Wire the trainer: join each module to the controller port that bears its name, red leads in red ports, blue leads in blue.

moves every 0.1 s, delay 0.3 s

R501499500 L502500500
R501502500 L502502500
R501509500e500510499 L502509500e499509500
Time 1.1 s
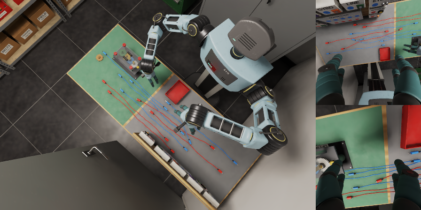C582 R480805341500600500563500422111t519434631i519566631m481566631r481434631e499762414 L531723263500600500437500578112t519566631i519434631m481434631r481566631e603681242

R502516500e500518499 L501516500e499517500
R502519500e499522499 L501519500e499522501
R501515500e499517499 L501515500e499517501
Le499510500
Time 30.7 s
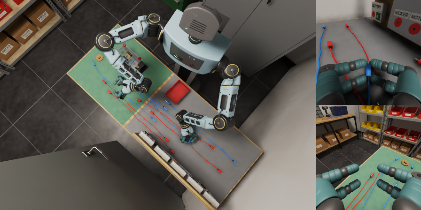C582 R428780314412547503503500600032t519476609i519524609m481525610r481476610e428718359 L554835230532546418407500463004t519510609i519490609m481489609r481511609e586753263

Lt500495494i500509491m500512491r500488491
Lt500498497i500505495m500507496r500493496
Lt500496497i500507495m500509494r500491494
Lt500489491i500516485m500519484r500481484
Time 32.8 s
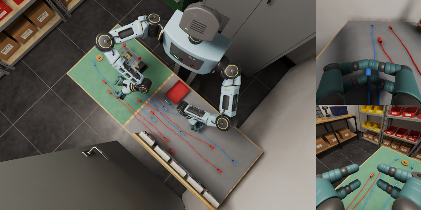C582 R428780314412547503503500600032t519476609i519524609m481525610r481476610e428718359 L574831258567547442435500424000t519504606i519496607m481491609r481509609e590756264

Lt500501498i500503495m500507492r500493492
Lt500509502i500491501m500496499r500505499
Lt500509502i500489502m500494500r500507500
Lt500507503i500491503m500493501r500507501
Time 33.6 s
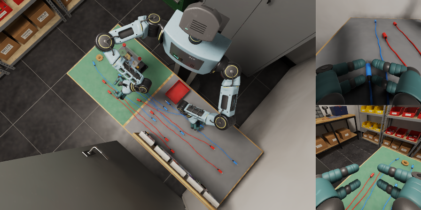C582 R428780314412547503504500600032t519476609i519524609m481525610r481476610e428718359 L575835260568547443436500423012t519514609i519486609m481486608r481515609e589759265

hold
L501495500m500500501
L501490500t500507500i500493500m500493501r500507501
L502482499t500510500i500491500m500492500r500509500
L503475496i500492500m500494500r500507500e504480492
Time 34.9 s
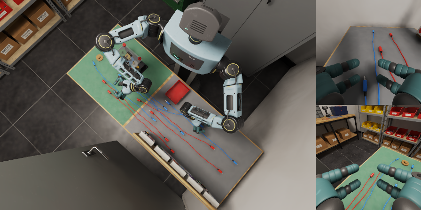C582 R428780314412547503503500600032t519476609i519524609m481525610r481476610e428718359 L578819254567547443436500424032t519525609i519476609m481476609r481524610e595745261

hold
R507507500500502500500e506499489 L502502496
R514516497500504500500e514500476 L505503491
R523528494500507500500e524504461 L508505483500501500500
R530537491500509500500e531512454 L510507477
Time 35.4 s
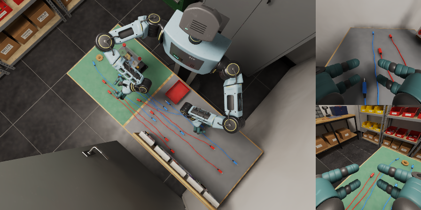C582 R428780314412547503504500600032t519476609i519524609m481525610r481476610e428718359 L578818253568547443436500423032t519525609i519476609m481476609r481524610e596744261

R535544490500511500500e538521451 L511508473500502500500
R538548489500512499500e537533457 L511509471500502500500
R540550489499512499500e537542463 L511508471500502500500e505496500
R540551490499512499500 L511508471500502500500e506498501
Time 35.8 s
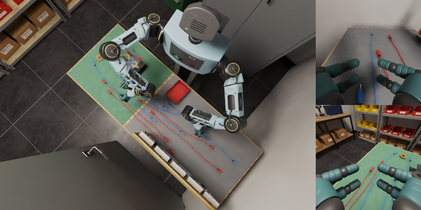C582 R436790312412546511512500599032t519476609i519524609m481525610r481476610e435719348 L581820247567547443435500424032t519525609i519476609m481476609r481524610e597743261

R540551490499512499500 L511509471500502500500e508502502
R539550490500512499500 L511509471500502500500e512504503
R537546491500511499500 L511508473500502500500e513507504
R532541492500510499500 L510507476e511508504
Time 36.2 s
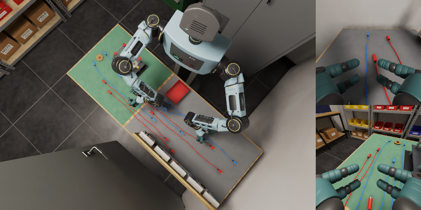C582 R449807308415546524527500596032t519476609i519524609m481525610r481476610e448732334 L585823237566547441434501425032t519525609i519476609m481476609r481524610e600742261

R524530494499507499500 L507504483499502500500e508505503
R515521497499504499500 L504503489e505504502
R507511499 L502501495
hold
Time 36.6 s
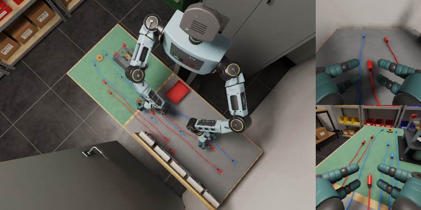C582 R462823305419546536540500592032t519476609i519524609m481525610r481476610e463748329 L589827227566547441433501426032t519525609i519476609m481476609r481524610e604744262

hold
hold
hold
hold
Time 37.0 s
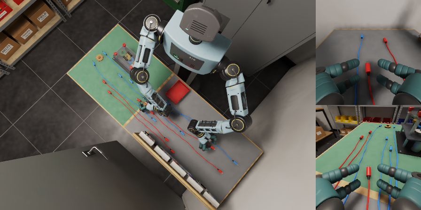C582 R464827304420547537542500591032t519476609i519524609m481525610r481476610e469753328 L589827225565546439432500427032t519525609i519476609m481476609r481524610e605745263

hold
L498498502
R499500501
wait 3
R494504505t500505500i500495500m500490500r500506500 L504504498t500495500i500505500m500505500r500496500
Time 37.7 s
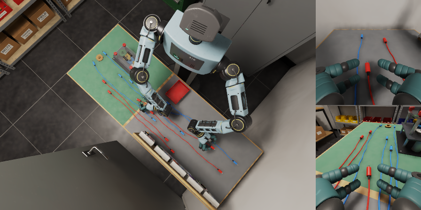C582 R464827304420547537542500591032t519476609i519524609m481525610r481476610e469753328 L589827225565546439432500427032t519525609i519476609m481476609r481524610e605745263

R489509507500501500500 L508509494
R485514509t500505500i500495500m500494500 L510513491501499501500t500495500i500505500m500505500r500494500e505510504
R485515509t500505500i500495500m500497500r500505500 L510515491t500495500i500505500m500505500r500494500e504511504
R489515508t500501499i500499499m500498499r500501499 L508514493t500498499i500503498m500503498r500497498e502511504
R493513506t500505497i500492495m500491495r500508495 L505513496t500492494i500512492m500512492r500488492e497509502
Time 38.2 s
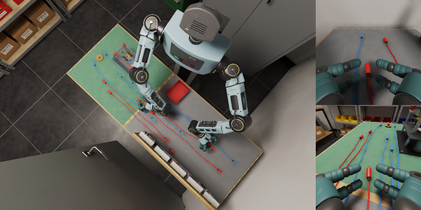C582 R462829305420547537542500591024t519480609i519521609m481517610r481481610e468754329 L591829224565546439432500427024t519520609i519480609m481480609r481521610e605746263

R497510503t500502500i500497500m500499500r500502500 L502510499t500496498i500505497m500505497r500494497
R499508502t500504498i500494497m500494496r500506497 L500507501t500493496i500510494m500510494r500490494
Rt500499502i500501502m500503502r500499502 L500503502t500503503i500495504m500496504r500504504
Rt500500501r500498501 L500501502
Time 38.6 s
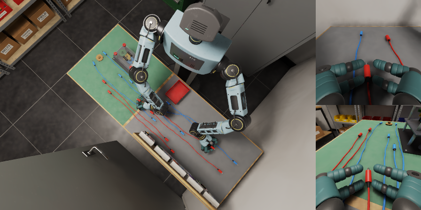C582 R459834307420547538543500590014t519484608i519515607m481512608r481486607e467756330 L593834221565547441432500426010t519514606i519488606m481487606r481513606e606749264

R500500501i500502502m500504502r500497502 Lt500504503m500492506r500508505
Rt500505501i500496501m500497502r500503502 Lt500496501i500503502m500498502r500502502
Rt500505500 Li500504501m500499501
Rt500505500i500495500m500496501r500504501 Li500504501r500501501
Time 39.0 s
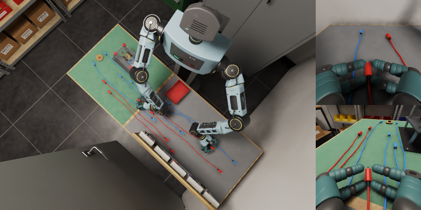C582 R459836307420547538543500590013t519485609i519514608m481512608r481487608e468758331 L593836221565547440432500426013t519515608i519486608m481487607r481513607e605750264

Rt500505500i500495500m500495500r500505500 Lt500495500i500505500
Rt500505500i500495500m500501500r500499500 Lt500495500i500505500
Rt500505500i500495500m500500499 Lt500495500i500505500
Rt500501498i500498498m500496497r500504497 Lt500499499i500503498m500503499r500497499
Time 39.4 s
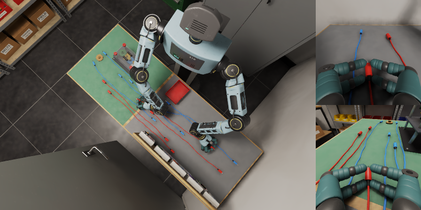C582 R459835307420547538543500590003t519490609i519510609m481510609r481489609e468758331 L593836221565548440432500426005t519511609i519489609m481486608r481515608e605750264

Rt500502496i500495495m500492495r500508495 Lt500493494i500511491m500513492r500487492
Rt500500499i500499498m500497499r500503499 Lt500495495i500509493m500510494r500490494
Lt500498499i500503498m500502500r500498500
Rr500503499 Lt500500501i500500499m500500501r500500501
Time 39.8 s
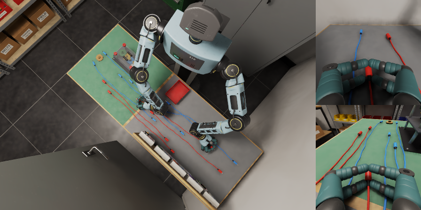C582 R459835307420547538543500590000t519494609i519507609m481510609r481489609e468758331 L593836221565548440432500427000t519506609i519493609m481487608r481513608e605750264

Li500500499
R499498501 L500496501t500500499i500500499
R499492501 L500491501t500500499i500501499
R498481502 L498480501
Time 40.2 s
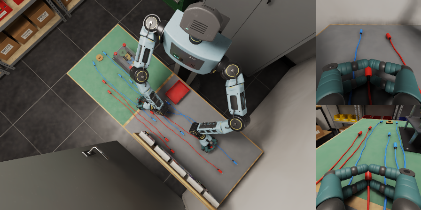C582 R459835307420547538543500590000t519493609i519507608m481510609r481489609e467758331 L593836221565548440432500427000t519506609i519493608m481489607r481511607e605750264

R497467503500499501500 L496467503499501500500t500499500i500502499
R493457504500498501500 L490456506499502500500
R488450505500495500500 L482450510499504500500t500498501i500502501m500503501r500497501
R482448506500493500500e469456504 L473447513500505499500m500504501r500496501
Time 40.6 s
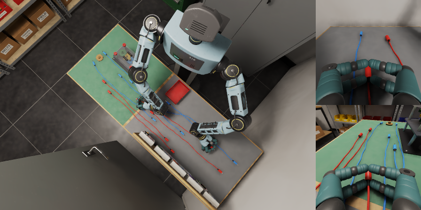C582 R458832307420547538543500591000t519493609i519507608m481510609r481489609e466756330 L593832221565548440432500427000t519507608i519493608m481489608r481511608e606749264

R478448507500492500500e474447504 L467447515500507499500m500504501r500496501
R475449508500492501500e477445507 L464448517500507499500m500504501r500496501
R475449509500492501500 L464448517499507499500t500499498i500502498m500501499r500499499
R475449509501492501500 L463449518499507499500t500498498i500503497m500502498r500498498
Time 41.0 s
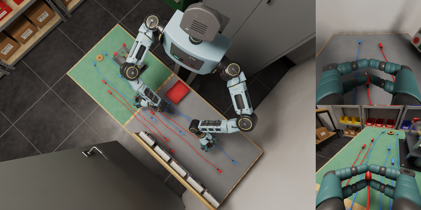C582 R454815308418548532536500593000t519493609i519507608m481510609r481489609e456744331 L586815224561548437429500430000t519506610i519493610m481492609r481508609e612742264

R475449509501491500500e483448519 L463449518499508500500e485481494
R475449508501491500500e485446523 L462448518500508500500i500503498e478470494
R476449508500491501500e487449527 L463448517500507499500e472459492
R476449508500492501500 L463448518500507499500e466452496
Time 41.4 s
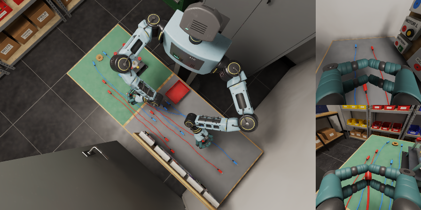C582 R446798310415547523526501596000t519493609i519507608m481510609r481489609e447726335 L574798229556548432423500437000t519506609i519493609m481493608r481507609e610736263

R476449509500492501500 L463448518499507499500e466450500
R476450508500491500500 L463449518499507500500i500502498e468453504
R477451508500491500500 L465450517500507500500e473458507
R480458507500493501500 L470457515500506500500e476464509
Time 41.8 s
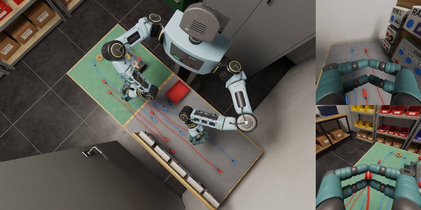C582 R437781312413547514516501599000t519493609i519507608m481510609r481489609e442708344 L561781235549548427417500444000t519506609i519493609m481493608r481507608e603724261

R486468506500495501500 L478468512500505500500e481469510
R491480504501497501500 L486480507t500499499e486478508
hold
R499496500
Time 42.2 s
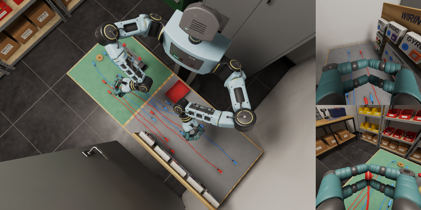C582 R429765314412548505506501600000t519493609i519507608m481510609r481489609e437697358 L549765240543547423413500451000t519506609i519493609m481493608r481507608e593708263

hold
Lt500499499i500502499
hold
hold
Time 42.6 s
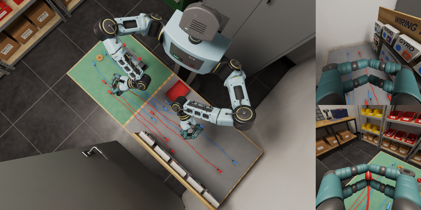C582 R428761314412547503504500600000t519493609i519507608m481510609r481489609e436694363 L546761241542547422412500453000t519506609i519493609m481493608r481507608e590703265

hold
hold
R502500501 L501500501i500501498
hold
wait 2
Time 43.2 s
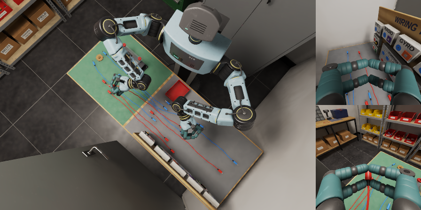C582 R428761314412547504504500600000t519493609i519507608m481510609r481489609e436694363 L546761241542547422412500453000t519506609i519493609m481493608r481507608e590703265

L498509505500498500500t500500499m500501499r500499499e488499500
L495520509500495500500t500505500i500497500m500497500r500503500e474499501
L491535514500492499500t500514501i500487501m500488501r500511501e456501503
L487546518500489499500t500519501i500482501m500484501r500516501e447512502
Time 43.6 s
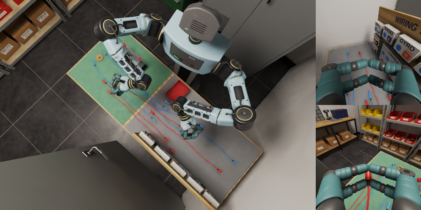C582 R428761314412547504504500600000t519493609i519507608m481510609r481489609e436694362 L546762241542547422412500452000t519506609i519493608m481493608r481507608e590703265

L485554522500487500500m500486501r500514501e440520505
L484559524500486500500r500509500e442532505
L484561524500485501500t500502500e448543506
L484562525501485501500i500499500e455552507
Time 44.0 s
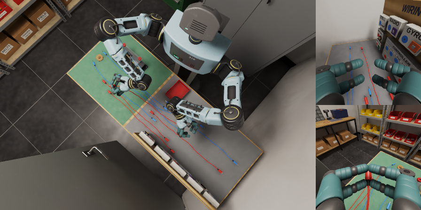C582 R428761314412547504504500600000t519493609i519507608m481510609r481489609e436694362 L543774245550547427417501444025t519521610i519480609m481482609r481518609e578704265

R501499501 L484563525501485501500e461556510
Re500500500 L484562524501486501500e465557514
L487561521500487501500t500499500e471555517
L490558518500489501500i500501500
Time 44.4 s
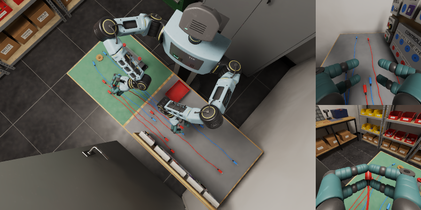C582 R428762314412547503504500600000t519493609i519507608m481510609r481489609e436694362 L538795253562546437429501430034t519525609i519475609m481476610r481524609e559717267

L496551511500492501500
L502543505
L505531500501498501500
L505520498
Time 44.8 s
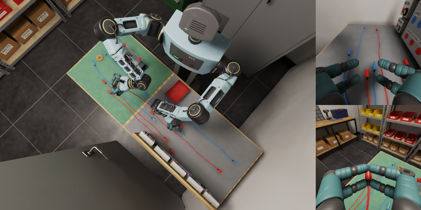C582 R428762314412547503504500600000t519493609i519507608m481510609r481489609e436694363 L533816261572546448441501419033t519524609i519475609m481476610r481524609e548736272

L504511498500500501500
hold
hold
hold
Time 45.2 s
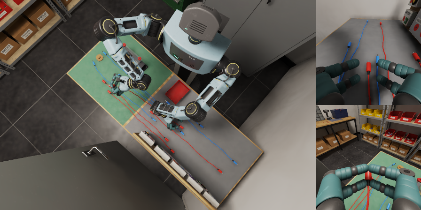C582 R428761314412547503504500600000t519493609i519507608m481510609r481489609e436694363 L534826261573546450444501417032t519524609i519476609m481476610r481524609e546746276

hold
hold
hold
L502499500
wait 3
L504503498t500495500i500505500m500506500r500495500
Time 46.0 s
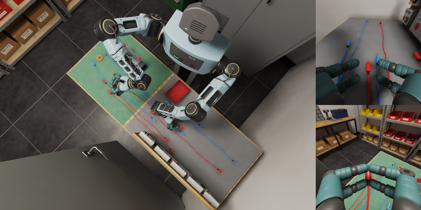C582 R428761314412547504504500600000t519493609i519507608m481510609r481489609e436694363 L534827261573547450443500418032t519524609i519476609m481476610r481524609e546747276

L507506496
L511509494t500495500i500505500r500495500
L512510493t500495500i500505500m500505500r500495500
L512511493t500499499i500501499m500501499r500499499
L511511493500500501500t500495496i500508495m500509494r500492495
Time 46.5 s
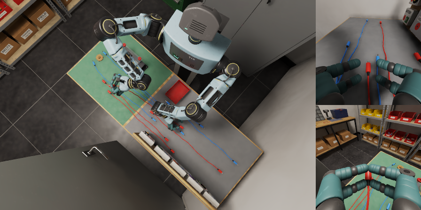C582 R428762314412547504504500600000t519493609i519507608m481510609r481489609e436694363 L535828260573547450443500418026t519521609i519479609m481480610r481521609e547747276

L508511495t500498500i500503500m500502500r500497500
L505511498t500495498i500507497m500507496r500493497
L502509500t500492495i500512492m500512492r500488492
L501507501t500501501i500498502m500498502r500502502
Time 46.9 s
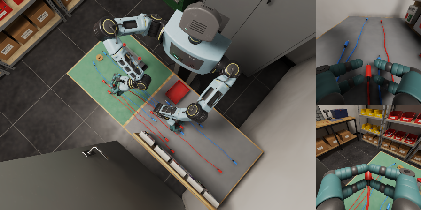C582 R428761314412547504504500600000t519493609i519507608m481510609r481489609e436694363 L539832257573547450443500418017t519517608i519483608m481484608r481517608e549749275

L501504500i500495504m500495504
Lm500493505r500505504
Lm500496502r500503502
hold
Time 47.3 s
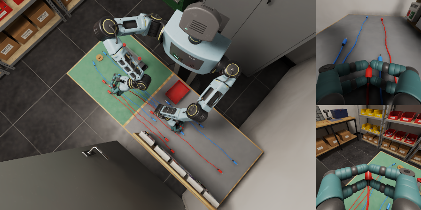C582 R428761314412547504504500600000t519493609i519507608m481510609r481489609e436694363 L540835257573547450443500418002t519510605i519492604m481490605r481511606e549751275

Lt500496501i500505501m500504501r500496501
Li500505500
Lt500495500i500505500m500505500r500495500
Lt500495500i500505500m500505500r500495500
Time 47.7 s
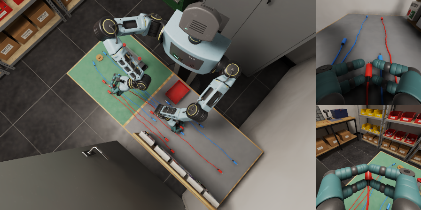C582 R428761314412547504504500600000t519493609i519507608m481510609r481489609e436694363 L540835256573547450443500418013t519515609i519486609m481486609r481515609e549752275

Lt500495500i500505500m500505500r500495500
L501501501t500495500i500505500m500500499r500500499
Lt500495500i500505500m500500499r500500499
Lt500494500i500505500
